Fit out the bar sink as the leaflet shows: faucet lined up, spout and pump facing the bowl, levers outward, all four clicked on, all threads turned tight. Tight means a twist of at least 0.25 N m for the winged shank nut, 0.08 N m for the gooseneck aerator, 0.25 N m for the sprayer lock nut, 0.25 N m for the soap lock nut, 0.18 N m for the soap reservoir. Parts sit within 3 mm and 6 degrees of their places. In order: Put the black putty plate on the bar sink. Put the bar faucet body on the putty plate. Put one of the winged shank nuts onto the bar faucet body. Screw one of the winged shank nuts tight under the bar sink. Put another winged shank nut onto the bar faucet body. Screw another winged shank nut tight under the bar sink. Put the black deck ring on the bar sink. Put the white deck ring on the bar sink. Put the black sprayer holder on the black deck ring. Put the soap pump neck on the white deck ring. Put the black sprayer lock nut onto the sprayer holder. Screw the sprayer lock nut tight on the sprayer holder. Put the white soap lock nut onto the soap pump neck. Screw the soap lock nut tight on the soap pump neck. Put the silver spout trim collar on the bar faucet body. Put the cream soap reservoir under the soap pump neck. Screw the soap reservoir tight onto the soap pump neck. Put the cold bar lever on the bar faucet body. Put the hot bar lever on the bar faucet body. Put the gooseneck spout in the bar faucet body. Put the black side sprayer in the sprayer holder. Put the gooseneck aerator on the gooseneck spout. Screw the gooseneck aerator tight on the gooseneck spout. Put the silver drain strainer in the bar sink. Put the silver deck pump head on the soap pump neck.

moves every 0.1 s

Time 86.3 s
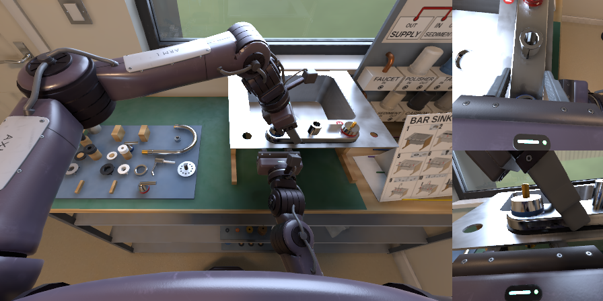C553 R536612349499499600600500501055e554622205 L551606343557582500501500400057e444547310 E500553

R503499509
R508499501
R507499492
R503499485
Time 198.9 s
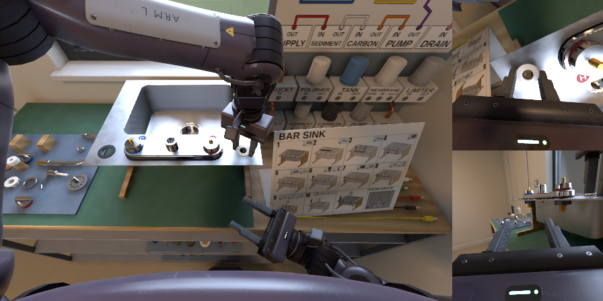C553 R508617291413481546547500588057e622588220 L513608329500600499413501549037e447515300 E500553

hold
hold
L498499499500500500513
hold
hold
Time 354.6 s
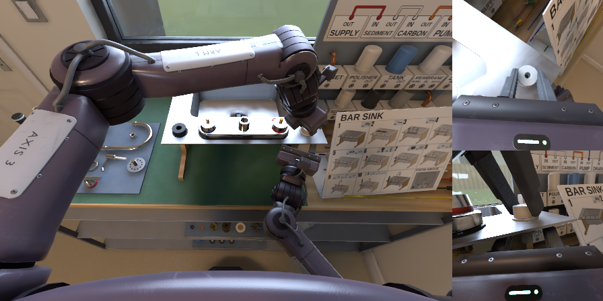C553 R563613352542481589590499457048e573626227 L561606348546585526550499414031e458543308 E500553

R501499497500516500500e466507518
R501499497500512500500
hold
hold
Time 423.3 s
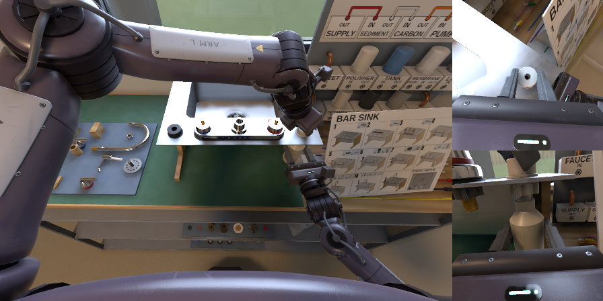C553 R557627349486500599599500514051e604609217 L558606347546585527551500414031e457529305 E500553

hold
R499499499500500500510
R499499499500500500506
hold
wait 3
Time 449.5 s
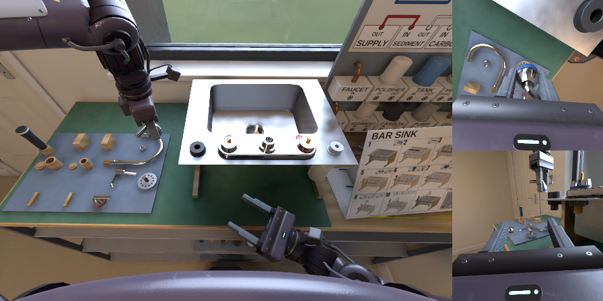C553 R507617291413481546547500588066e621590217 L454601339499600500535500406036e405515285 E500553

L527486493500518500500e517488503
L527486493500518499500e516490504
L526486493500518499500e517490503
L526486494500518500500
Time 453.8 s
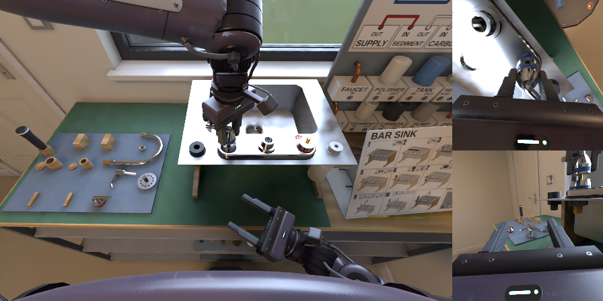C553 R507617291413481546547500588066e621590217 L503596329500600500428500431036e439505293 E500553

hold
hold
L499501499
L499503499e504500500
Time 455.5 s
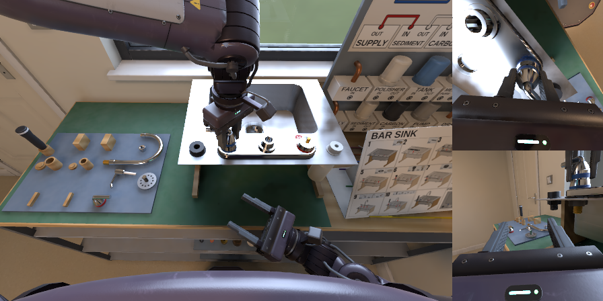C553 R507617292413481546547500588066e621590217 L503599329500600501428500431036e440506293 E500553

L499494498
hold
hold
L499500499500500500500
L499505499500500500513
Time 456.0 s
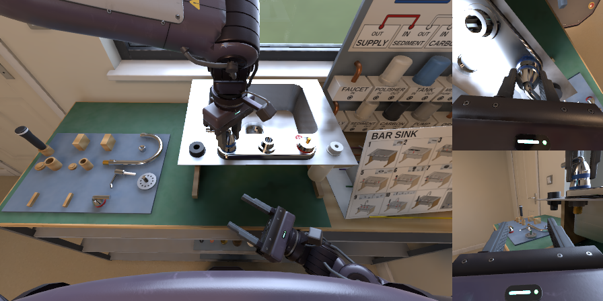C553 R507617291413481546547500588066e621590217 L503599329500600501428500431036e439506293 E500553

L499507499
hold
hold
L499501499
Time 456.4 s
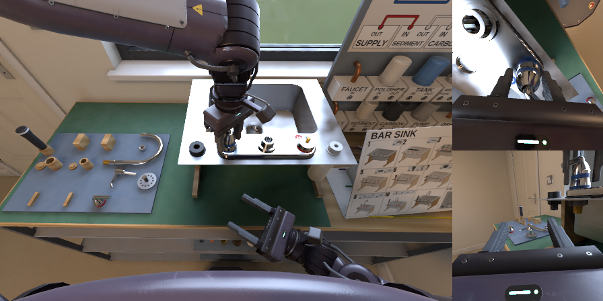C553 R507617291413481546547500588066e621590217 L503601329499600500428500431049e440507294 E500553

L499493498
L498486497
L498480498
L499476499
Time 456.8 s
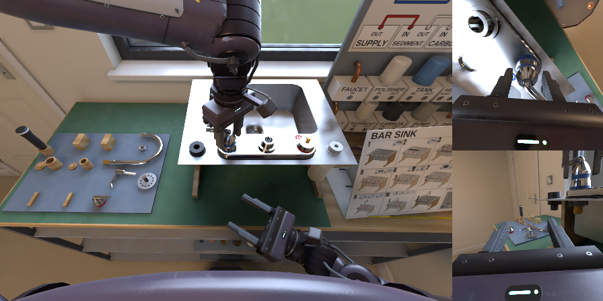C553 R507617291413481546547500588066e621590218 L503597329499600500428500431049e439505293 E500553

L500478500
L499484499e504491493
L499491499
hold
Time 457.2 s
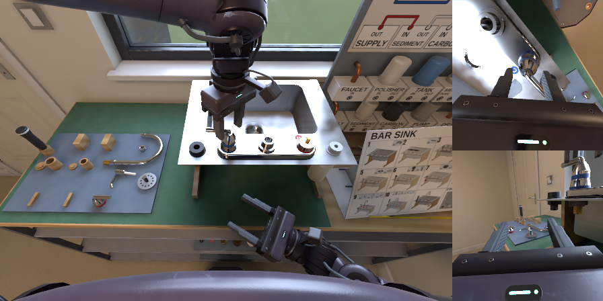C553 R507617291413480546547500588066e621590218 L503589329500600500428500431049e440501290 E500553

hold
hold
L491494497499498499500
L482489495498497498500
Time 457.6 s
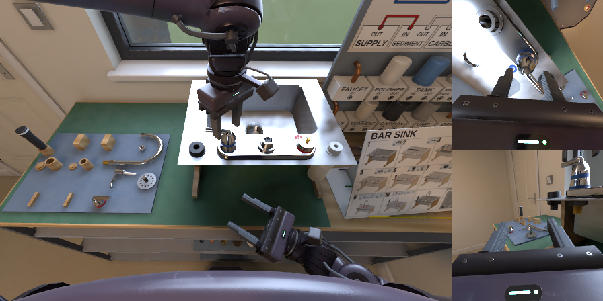C553 R507617291413480546547500588066e620590217 L501587329500600499429500429049e438501289 E500553

L471485494498497497500
L461485493497496496500
L454488492495494495500
L451493491495494495500e457504483
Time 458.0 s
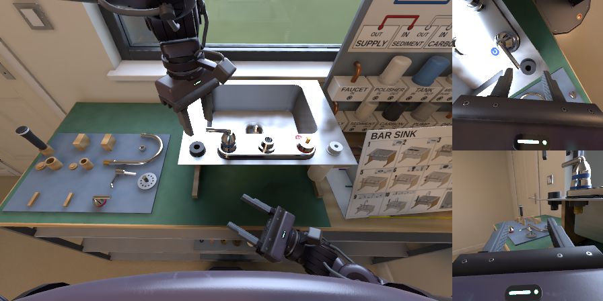C553 R507617291413481546547500588066e621590218 L484582326507600494434500424049e421501284 E500553

L449496491495494495500
L449498491496494495500
L449500491496495495500
L449502490495495495500e466512477
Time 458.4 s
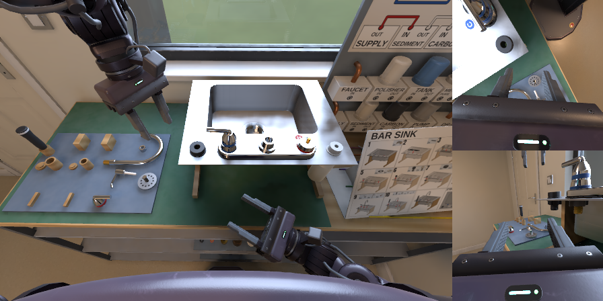C553 R507617291413481546547500588066e621590218 L461582323517598489441501419049e402506274 E500553

L451507491495494495500
L455514492496494495500
L459523493497494495500
L462531494497494495500
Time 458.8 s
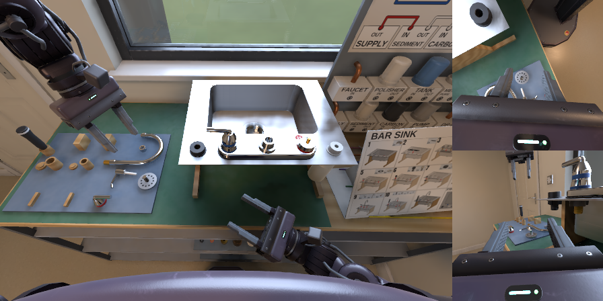C553 R507618292413481546547500588066e621590218 L442590319527595485449501414049e388515265 E500553

L465535494496494495500
L466537494497494495500e484523489
L466538494497494495500e485524489
L466537494497494494500e485530490
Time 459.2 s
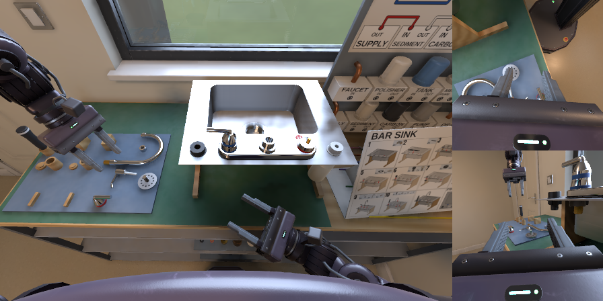C553 R507617292413481546547500588066e621590218 L426607317537591483457500410049e379527259 E500553

L466537494497494494500e487533492
L466537494498494495500e489533492
L467537494498494495500e493526495
L467537494498494494500e496521498
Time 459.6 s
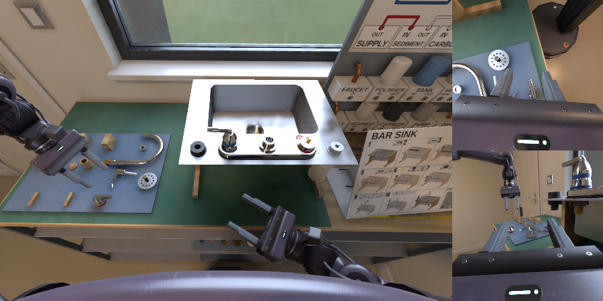C553 R508617292413481546547500588066e622590218 L411624315547587483466500406049e375541255 E500553

L467537495498495494500e498520503
L468536495498495495500
L474533496499495496500
L481528497499496496500e502510511
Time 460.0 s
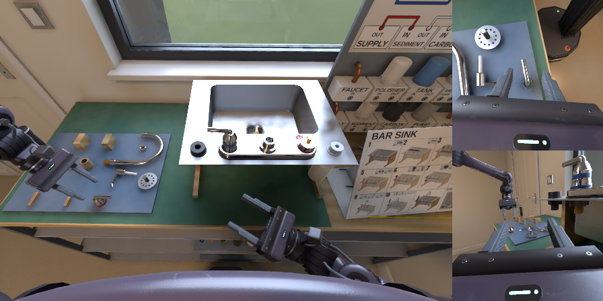C553 R508617292413481546547500588066e622590218 L398640313555582484473500404049e375547257 E500553

L488521497e502510510
L495513498500499500500
L499505499
hold
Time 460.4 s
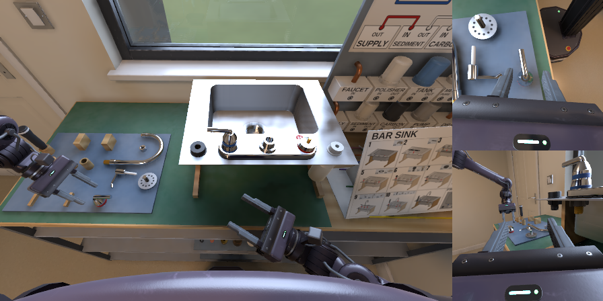C553 R508617292413481546547500588066e622590218 L395645313557581484474499403049e375550260 E500553

L501499499
hold
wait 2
L502499499
L503499499
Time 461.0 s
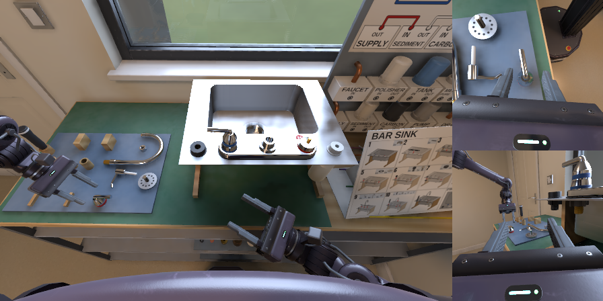C553 R508617292413481546547500588066e622590218 L396645313556581484474499403049e375550260 E500553

L503499499
hold
hold
L501502500
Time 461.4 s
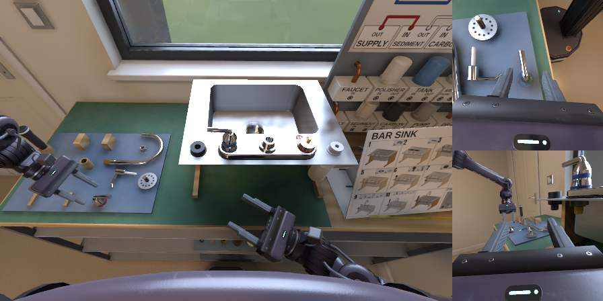C553 R508617292413481546547500588066e622590218 L396645313556581485474499403049e375550260 E500553

L501507500
L501512500501500499500
L501516499e502509505
L501519499e502513506
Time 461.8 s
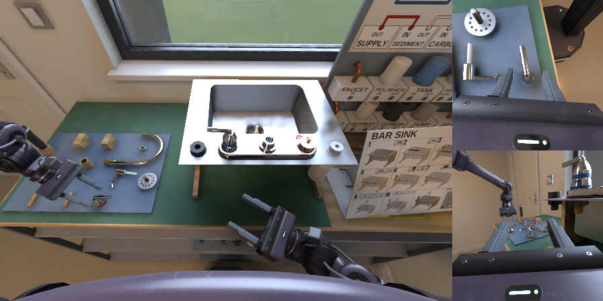C553 R508617292413481546547500588066e622590218 L396651313557581485474500403049e376552261 E500553

L501519499e502512507
L501516500
L501513499
L501509499
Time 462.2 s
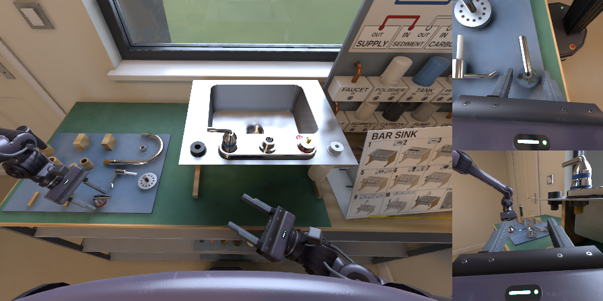C553 R508617291413481546547500588066e622590218 L396659313557581485474500403049e377557264 E500553

L501504499
L501501499
L500500499
hold
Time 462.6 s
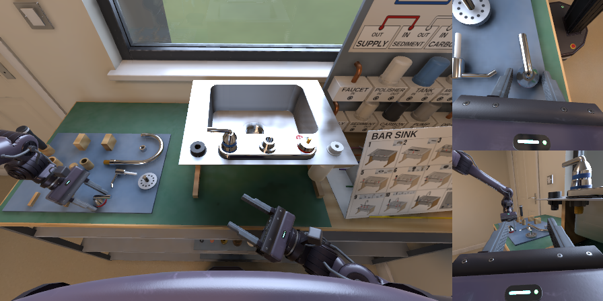C553 R508617291413481546547500588066e622590218 L396660313557581485474501403049e377557265 E500553

L501499499500500500460
L501499499500500500460
L501499499500500500460
L501499499500500500460
L501499499500500500490
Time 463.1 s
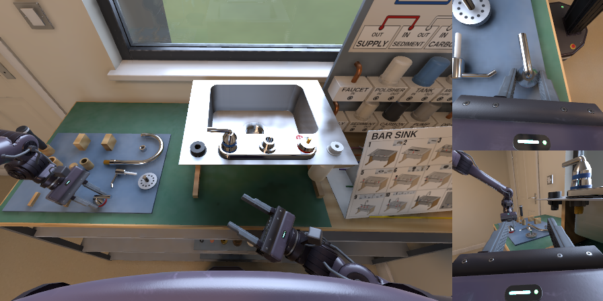C553 R508617292413481546547500588066e622590218 L396660313557581485474500403036e377557265 E500553

L501499499500500500490
L501499499500500501490
hold
hold
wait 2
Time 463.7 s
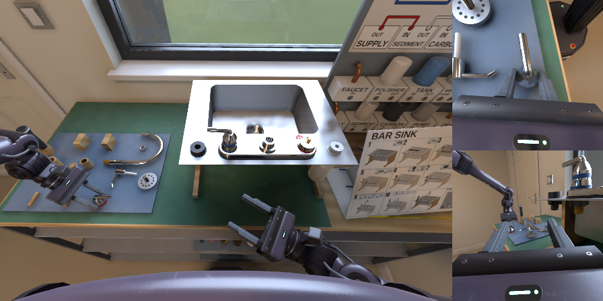C553 R508617292413481546547500588066e621590218 L396660313557581485474500403036e377557265 E500553

L501493499
L502487499
L508480499
L515474498
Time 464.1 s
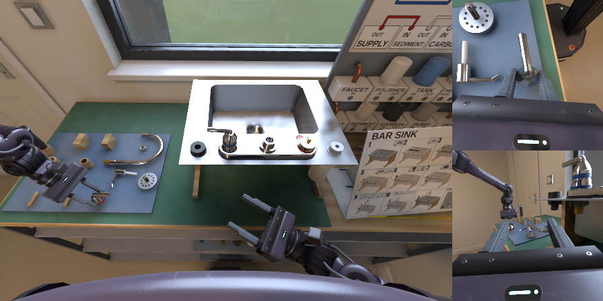C553 R508617291413481546547500588066e622590218 L399653313557581485474500403036e376555262 E500553

L524469497
L532467496500500499500
L538467495
L541467495
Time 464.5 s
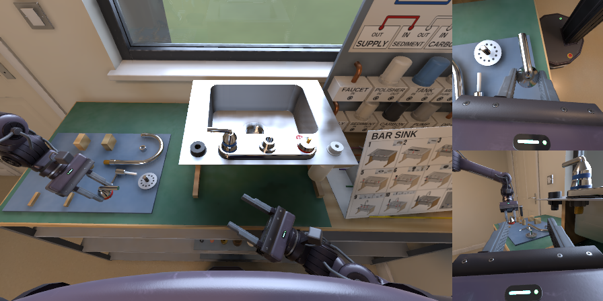C553 R508617292413481546547500588066e622590218 L413639312557581485474500403036e373553254 E500553

L542467495
L543467495
L543467496500499500500
L543467496
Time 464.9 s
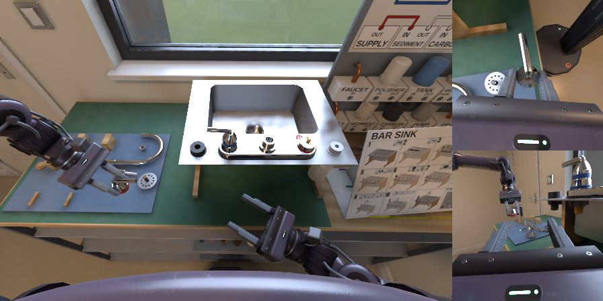C553 R507617292413481546547500588066e621590218 L432625310557581486475500403036e372552250 E500553

L542467495
L542467495
L542467495e503491511
L543467495e503488514
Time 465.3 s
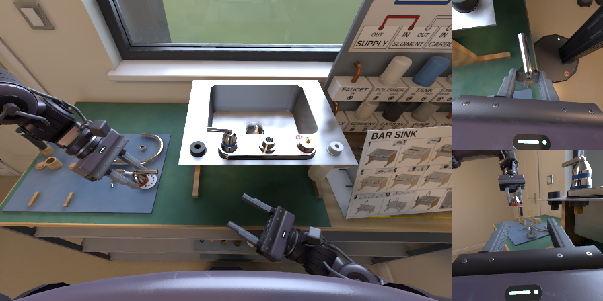C553 R507617292413481546547500588066e621590218 L450610309557581486475500403036e373549253 E500553

L543467495
L542468495
L542469496
L543470497
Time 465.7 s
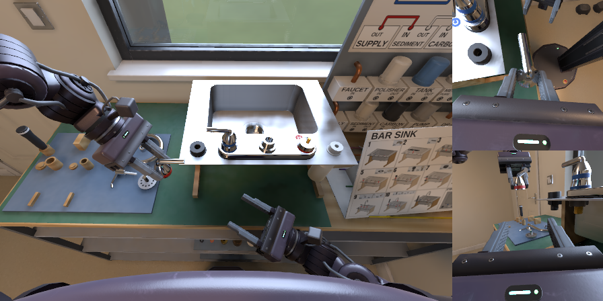C553 R507617292413481546547500588066e621590218 L469597307557581486475500403036e376544261 E500553

L545475501
L547481505e520484534
L548486509e525484536
L549490512e529488538
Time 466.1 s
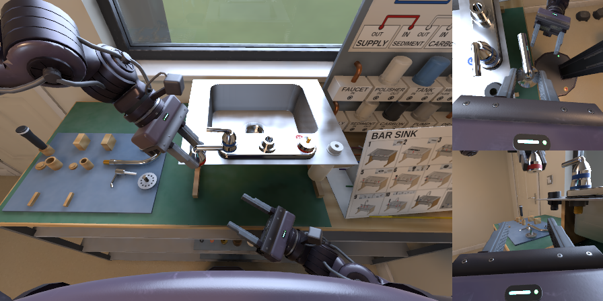C553 R507617292413481546547500588066e621590218 L490589310557581485475500403036e385537276 E500553

L550492513500499499500e533490537
L550493514e537490535
L550493514e540492533
L550493514e542492529
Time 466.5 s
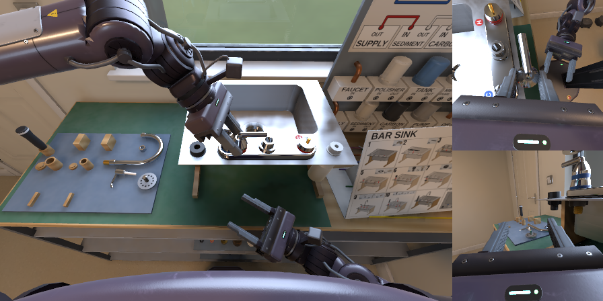C553 R507617291413481546547500588066e621590217 L513586317557581485476499403036e401532292 E500553

L549493513e544492525
L549493514e546493522
L549493514e548493518
L548493514
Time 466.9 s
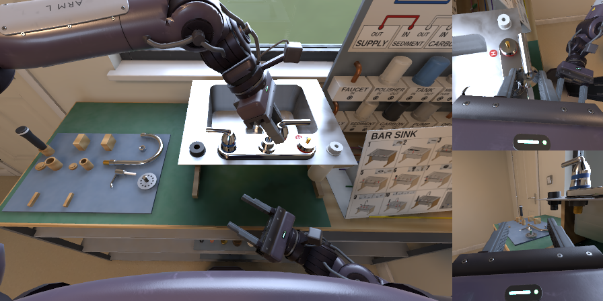C553 R507617291413480546547500588066e621590217 L535583323557581485476499403036e422529302 E500553

L547494514
L543496513
L534501511
L523505508
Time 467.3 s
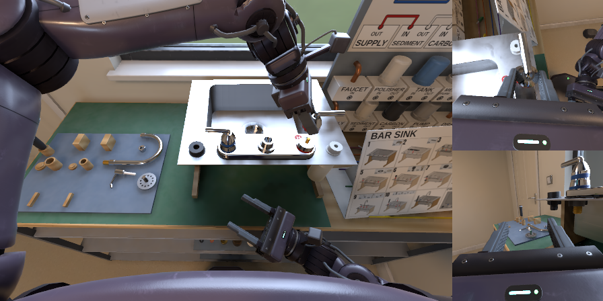C553 R507617291413480546547500588066e620590217 L553583328557581485476500403036e441527305 E500553

L511507505501499499500
L503507502
L499504500
hold
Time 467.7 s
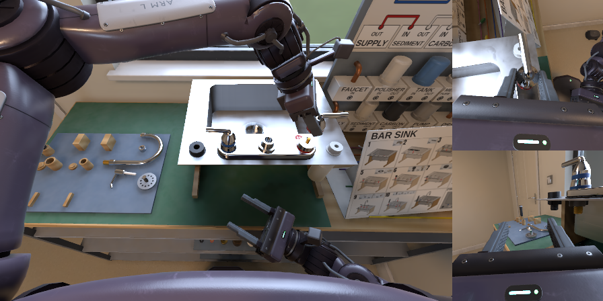C553 R507617291413481546547500588066e621590217 L555585329558581486476500403036e445529306 E500553

hold
hold
hold
hold
L496500499
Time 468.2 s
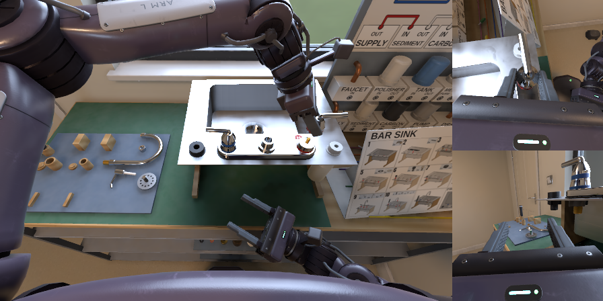C553 R507617291413481546547500588066e621590217 L555586329557581486476500403036e445529306 E500553

L496500498
hold
hold
hold
L499501499
